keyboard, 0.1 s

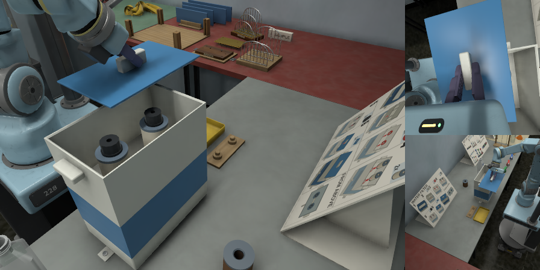R -128 211 484, 37 78 50, 81 0 -59, 15. Camera 516, -1 63 78, 100 2 0

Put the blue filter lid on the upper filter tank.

> x6
